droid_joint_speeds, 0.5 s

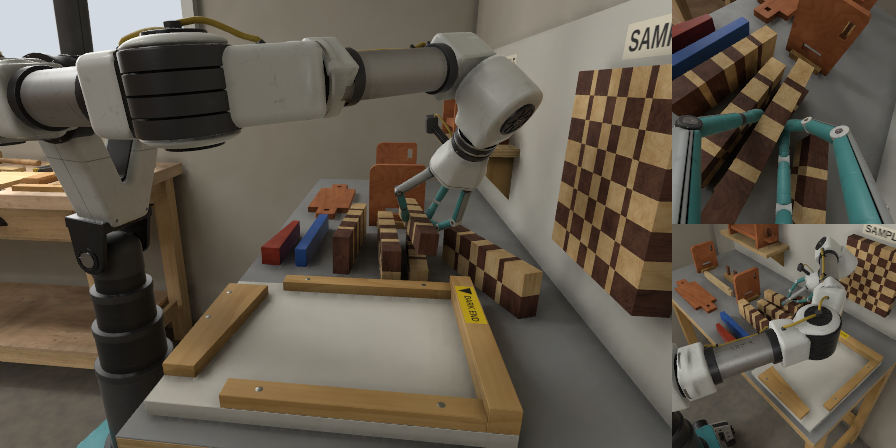R joints 96 16 -87 68 129 -79 31, 621 114 90, -32 59 -74, 93 35 -13, 16, tips 0 -35 198, 3 2 199, -3 2 200. Torso joints 302. Camera 682 -630 324, -28 91 -31, 95 30 -1

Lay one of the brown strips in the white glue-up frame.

[0.19, -0.30, 0.01, -0.34, -0.19, -0.85, -0.78, 0.74, 0.000, 0.000, 0.000, 0.000, 0.000, 0.000, 0.000, 0.000, 0.000, 0.004]
